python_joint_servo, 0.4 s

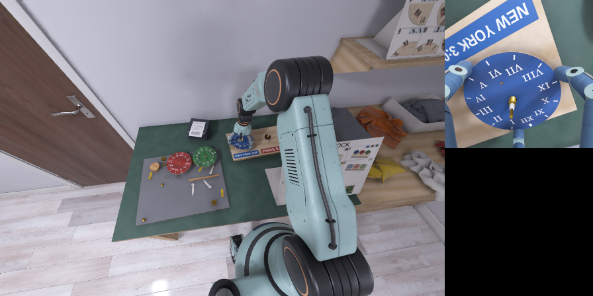R joints -3 45 92 0 38 -34, 540 30 49, 0 0 -100, 79 61 0, 125, tips 0 -72 147, 51 30 147, -70 40 147. Torso joints 313. Base. Head -7 56. Camera 40 201 734, 56 -7 -83, -13 -99 0
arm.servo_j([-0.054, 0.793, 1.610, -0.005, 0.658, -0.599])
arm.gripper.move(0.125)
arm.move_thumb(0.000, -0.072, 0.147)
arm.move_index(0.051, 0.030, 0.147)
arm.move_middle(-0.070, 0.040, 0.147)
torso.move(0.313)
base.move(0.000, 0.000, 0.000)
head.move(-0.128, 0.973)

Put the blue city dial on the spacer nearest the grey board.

arm.servo_j([-0.054, 0.795, 1.609, -0.003, 0.660, -0.601])
arm.gripper.move(0.134)
arm.move_thumb(0.000, -0.080, 0.147)
arm.move_index(0.061, 0.035, 0.147)
arm.move_middle(-0.070, 0.040, 0.148)
